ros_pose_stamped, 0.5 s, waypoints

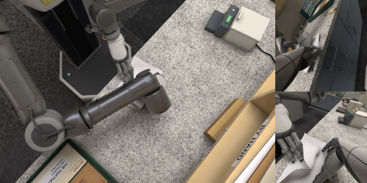R 489 -32 27, -32 -23 -92, -7 97 -22, 70, tips 9 -10 133, 17 105 136, 7 47 80, -11 43 72. L 323 6 -2, 9 27 -96, -81 57 9, 39, tips 30 -105 101, 29 -155 105, 5 -165 111, -19 -156 105. Camera 623 -233 953, -15 17 -97, 75 66 -1
right_pose: {position: {x: 0.4889, y: -0.0321, z: 0.0273}, orientation: {x: 0.015, y: -0.980, z: 0.114, w: 0.165}}
right_gripper: {position: 0.0696}
right_thumb: {thumb_x: 0.0088, thumb_y: -0.0097, thumb_z: 0.1331}
right_index: {index_x: 0.0170, index_y: 0.1052, index_z: 0.1361}
right_middle: {middle_x: 0.0067, middle_y: 0.0469, middle_z: 0.0801}
right_ring: {ring_x: -0.0110, ring_y: 0.0434, ring_z: 0.0718}
left_pose: {position: {x: 0.3229, y: 0.0057, z: -0.0020}, orientation: {x: -0.451, y: 0.881, z: 0.100, w: 0.100}}
left_gripper: {position: 0.0392}
left_thumb: {thumb_x: 0.0304, thumb_y: -0.1045, thumb_z: 0.1012}
left_index: {index_x: 0.0293, index_y: -0.1549, index_z: 0.1047}
left_middle: {middle_x: 0.0045, middle_y: -0.1650, middle_z: 0.1113}
left_ring: {ring_x: -0.0193, ring_y: -0.1562, ring_z: 0.1051}

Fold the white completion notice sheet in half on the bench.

right_pose: {position: {x: 0.4962, y: -0.0307, z: 0.0250}, orientation: {x: 0.072, y: -0.972, z: 0.113, w: 0.194}}
right_gripper: {position: 0.0694}
right_thumb: {thumb_x: 0.0088, thumb_y: -0.0091, thumb_z: 0.1331}
right_index: {index_x: 0.0160, index_y: 0.1034, index_z: 0.1361}
right_ring: {ring_x: -0.0107, ring_y: 0.0435, ring_z: 0.0715}
left_pose: {position: {x: 0.3231, y: 0.0064, z: -0.0040}, orientation: {x: -0.451, y: 0.881, z: 0.108, w: 0.096}}
left_gripper: {position: 0.0409}
left_thumb: {thumb_x: 0.0302, thumb_y: -0.1043, thumb_z: 0.1018}
left_index: {index_x: 0.0294, index_y: -0.1547, index_z: 0.1041}
left_middle: {middle_x: 0.0048, middle_y: -0.1692, middle_z: 0.1031}
left_ring: {ring_x: -0.0201, ring_y: -0.1570, ring_z: 0.1042}
